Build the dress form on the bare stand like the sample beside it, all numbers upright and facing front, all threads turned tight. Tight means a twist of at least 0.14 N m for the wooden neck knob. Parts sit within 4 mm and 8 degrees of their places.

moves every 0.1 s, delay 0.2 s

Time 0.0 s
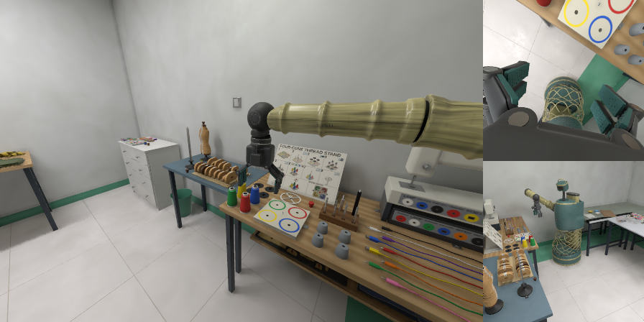C520 R516568371501600500592499460112e613513300 E524520

hold
B500500502
B500500508
B500500516
B500500523
R498500500 B500500530
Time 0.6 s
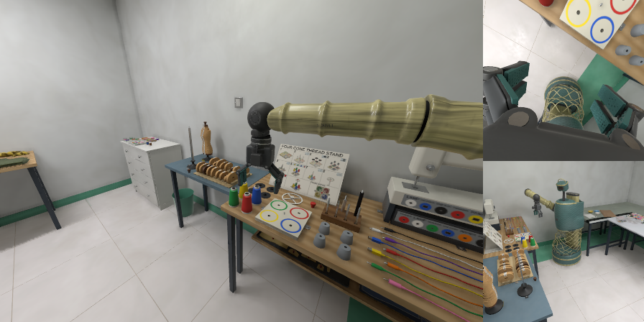C520 R516568371500600500592499460112e613513300 E524520

B500500538
B500500545
B500500551
R499500500 B500500556
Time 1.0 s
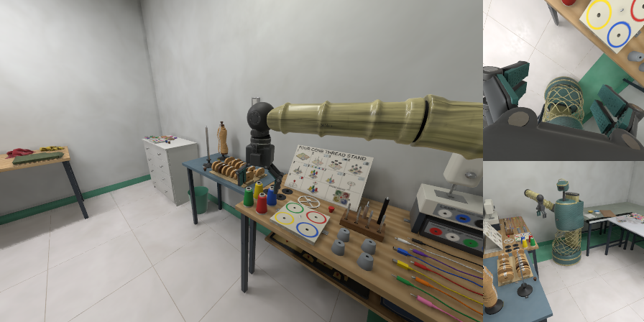C520 R516568371500600500592499460112e613513300 E524520

B500500563
B500500567
R499500500 B500500572
B500500575
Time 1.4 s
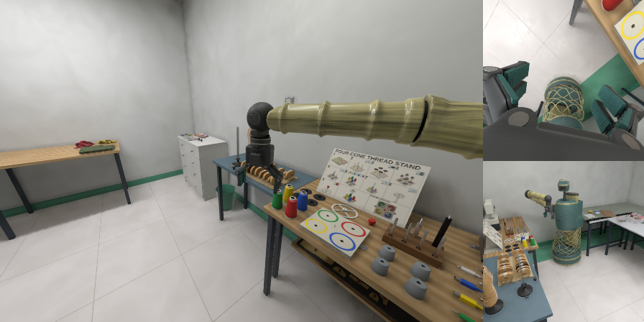C520 R516568371500600499592499460112e612513300 E524520

B500500578
B500500580
B500500581
B500500582
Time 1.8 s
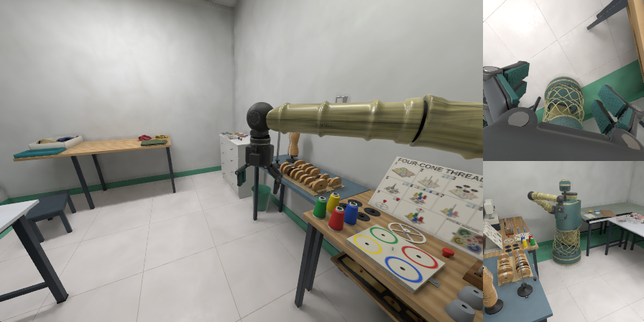C520 R516568371501600499592499460112e612513300 E524520

B500500582
B500500581
B500500580
B500500578
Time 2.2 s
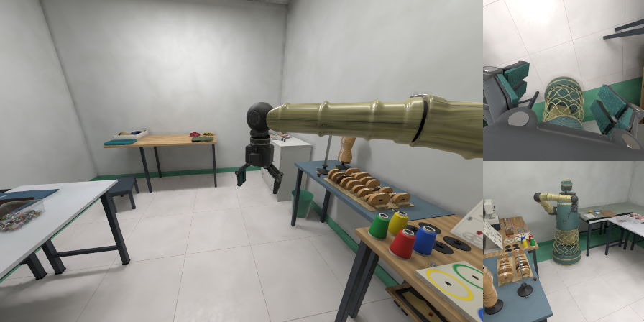C520 R516568371501600499592499460112e612513300 E524520

B500500574
B500500570
B500500567
B500500561
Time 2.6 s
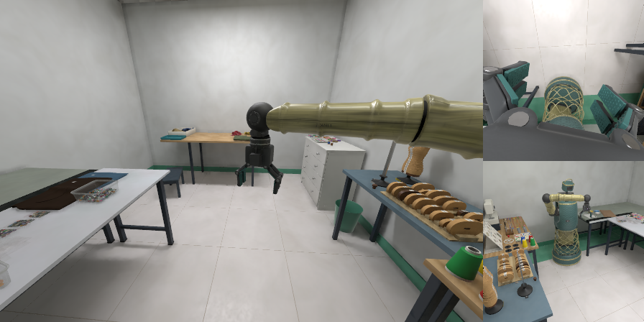C520 R516568371501600499592499460112e612513300 E524520

B500500556
B500500550
B500500544
R501500500 B500500536
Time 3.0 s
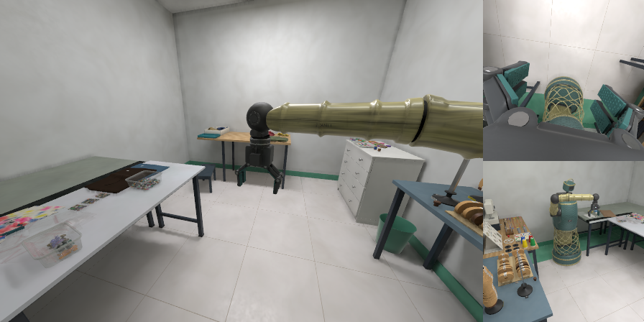C520 R516568371501600499592499460112e612513300 E524520

B500500529
B500500522
B500500515
R501499499 B500500507
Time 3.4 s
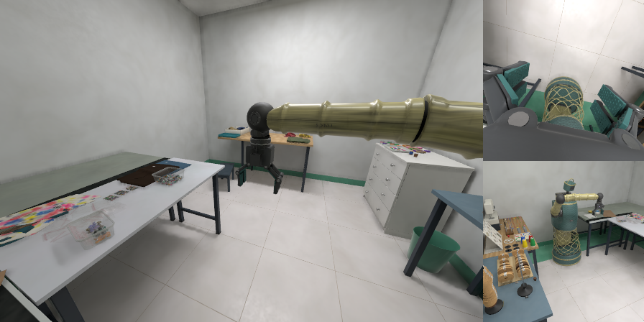C520 R516568372501600499592499460112e613513300 E524520

B502500502
B506500500
R500501501 B510500499
B516500499
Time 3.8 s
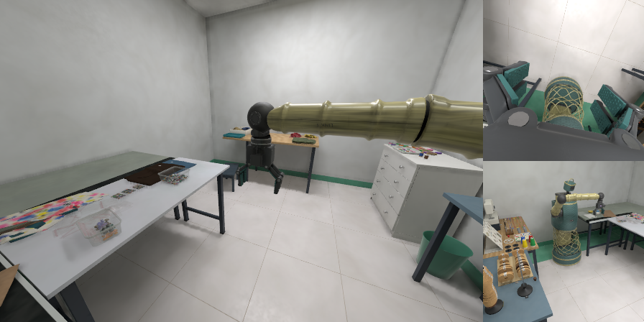C520 R516568371501600500592499460112e613513300 E524520

B521500500
B526500500
B530500500
B535500500
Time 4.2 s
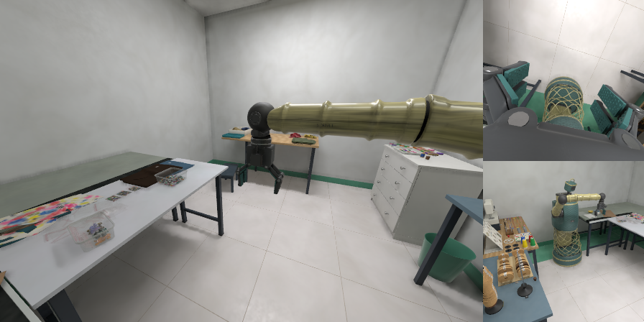C520 R516568371501600500592499460112e613513300 E524520

B540500500
B545500500
B548500500
B552500500
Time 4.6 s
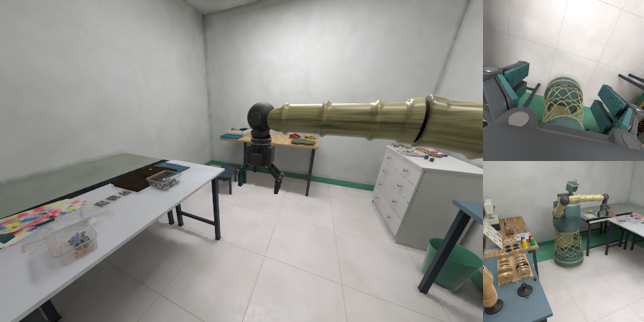C520 R516568371501600500592499460112e612513297 E524520

B556500500
B559500500
B561500500
B565500500
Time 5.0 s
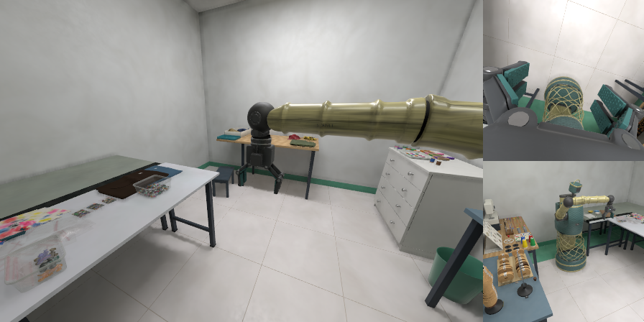C520 R516569371501600500592499460112e613513300 E524520

B567500500
B569500500
B570500500
B572500500
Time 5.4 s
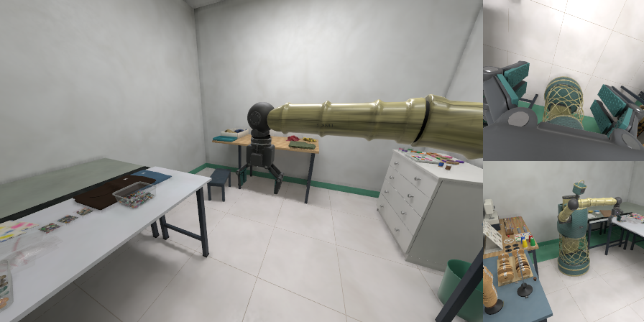C520 R516569371501600499592499460112e613513300 E524520

B572500501
B573500501
B573500500
B573500500
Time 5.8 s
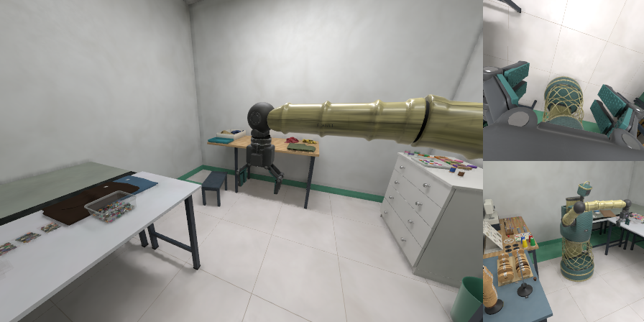C520 R516568371501600500592499460112e613513300 E524520

B573500500
B571500500
B570500500
B570500500
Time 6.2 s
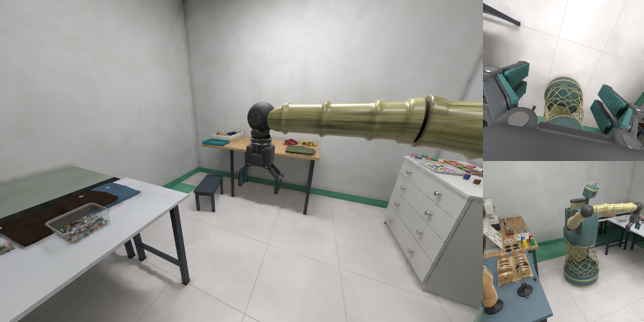C520 R516568371501600499592499460112e613513300 E524520

B567500500
B564500500
B562500500
B560500501
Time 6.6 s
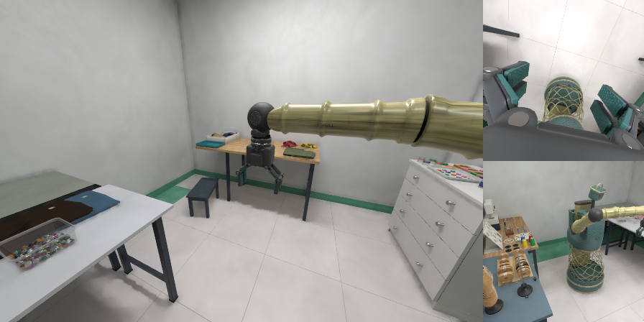C520 R516568371501600500592499460112e612513297 E524520

B556500501
B552500500
B549500500
B545500500
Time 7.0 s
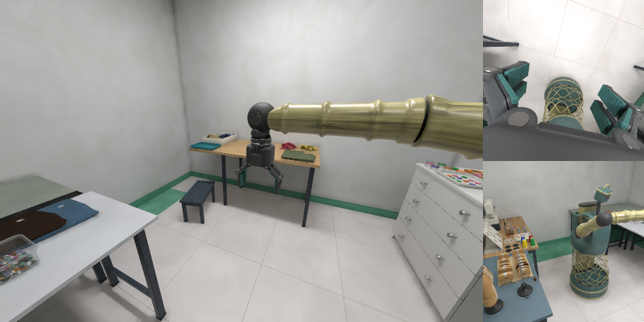C520 R516568371501600499592499460112e613513300 E524520

B540500500
B536500500
B532500500
B527500500
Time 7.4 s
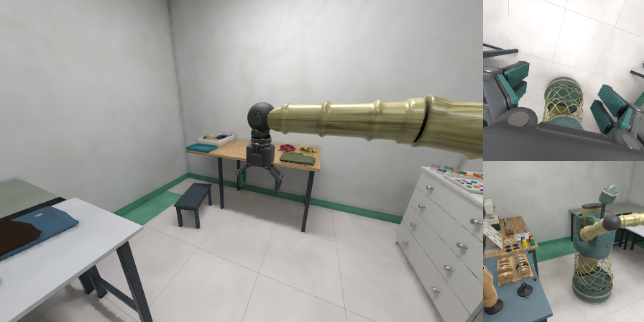C520 R516568371500600499592499460112e613513300 E524520

B522500500
B517500500
B512500500
B507500500
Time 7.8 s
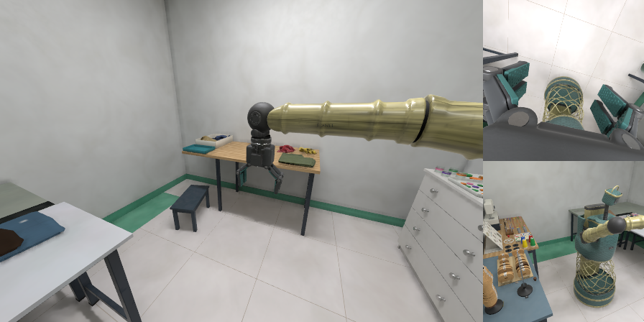C520 R516568371500600499592499460112e613513300 E524520

B502500499
B500500494
B499500486
B499500477
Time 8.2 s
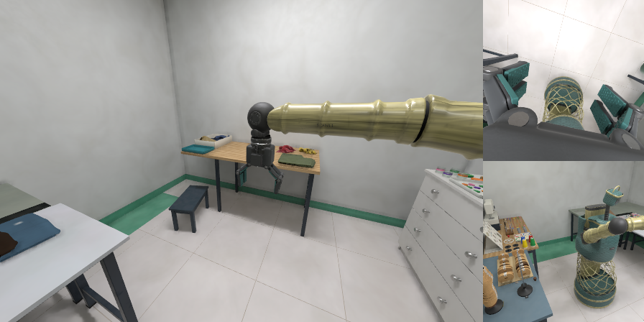C520 R516568371501600500592499460112e613513300 E524520

B500500469
R501499500 B500500462
R501500500 B500500455
B500500448
